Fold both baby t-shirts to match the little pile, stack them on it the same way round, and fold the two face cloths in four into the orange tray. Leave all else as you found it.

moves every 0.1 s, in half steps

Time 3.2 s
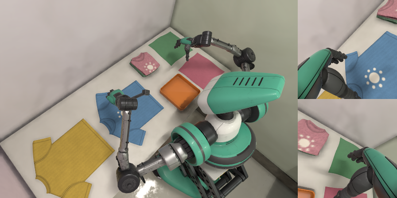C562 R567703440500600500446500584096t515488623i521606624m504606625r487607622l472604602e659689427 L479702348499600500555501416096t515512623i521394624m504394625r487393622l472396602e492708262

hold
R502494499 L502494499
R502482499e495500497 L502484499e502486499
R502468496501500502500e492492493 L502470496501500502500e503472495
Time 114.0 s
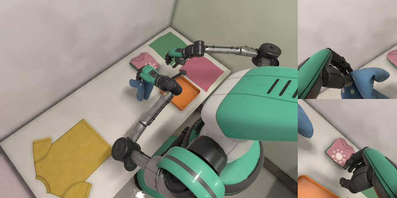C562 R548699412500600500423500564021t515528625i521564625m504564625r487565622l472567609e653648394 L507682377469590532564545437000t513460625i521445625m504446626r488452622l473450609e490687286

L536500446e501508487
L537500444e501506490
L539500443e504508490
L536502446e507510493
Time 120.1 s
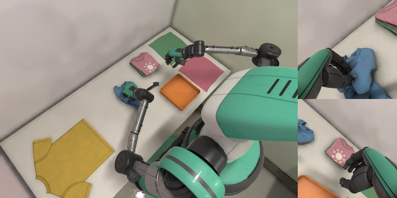C562 R548699412500600500423500564021t515528625i521564625m504564625r487565622l472567609e653648394 L489736382489599512570516431000t513460625i521445625m504447626r488452622l473450609e493695275

L517518483486500489500
L514514486490500490500
L510512490491500492500
hold
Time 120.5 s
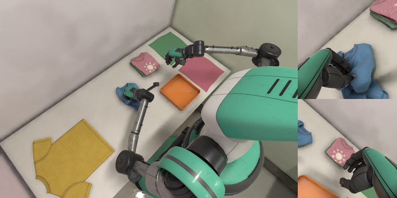C562 R548699412500600500423500564021t515528625i521564625m504564625r487565622l472567609e653648394 L492738379495600505571507430000t513460625i521445625m504447626r488452622l473450609e494696275

hold
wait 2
Lt504481493i499509497m500506497r499498500l499499501
Lt503495497i499499499m500497498r499490501l498491502
Lt502511499i500489500m500491498r500485500l499484501
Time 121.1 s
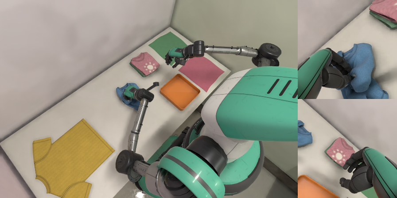C562 R548699412500600500423500564021t515528625i521564625m504564625r487565622l472567609e653648394 L492738379495600505571507430001t513460624i521443625m504445625r487447622l471445610e494696276

Lt502517500i500486500m500485500r500482501l501484500
Lt501519500i500486500m500485500r501486499l501487499
Lt501516500i500489500m500491500r500490499l501493499
Lt501511500i500496500m500497500r500495499l500495499
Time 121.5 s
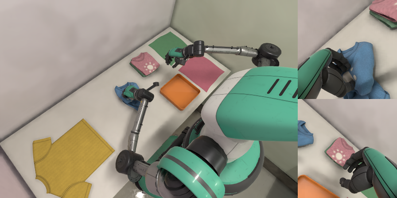C562 R548699412500600500423500564021t515528625i521564625m504564625r487565622l472567609e653648394 L492739379496600505571506430034t515478623i521428625m504430625r488431621l472430609e494696276

L501500499i500501500
Lt500501500i500499500m500499500r500501500l500499500
Lt500490500i500501500m500501500r500503500l500502500
Lt501483498i500504499m500502499
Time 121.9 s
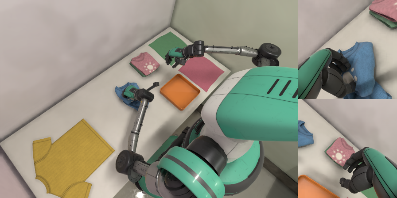C562 R548699412500600500423500564021t515528625i521564625m504564625r487565622l472567609e653648394 L492739379496600505571506430032t515476624i521428625m504430625r488431621l472429609e494696275

Lt501478496i500509499m500504499
L499494499m500504499r500502500l500502500
L499482499t500494499i500504500r500503500l500503500
L497470500t499502501m500502500r500504500l500504500
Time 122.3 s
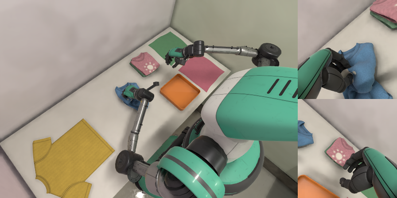C562 R548699412500600500423500564021t515528625i521564625m504564625r487565622l472567609e653648394 L492736379496600505571506430010t516460621i521436624m504434624r488434621l472432609e494696275

L497460497500502500500t499506502i500499500r500504500l500504500
L494454492500508500500t499506502m500501501e476484493
L491448483499516499500t500505502i500498501r500502500l500502500
L488448472497522500500t500511502i500496501m500497501r500494500l500494500
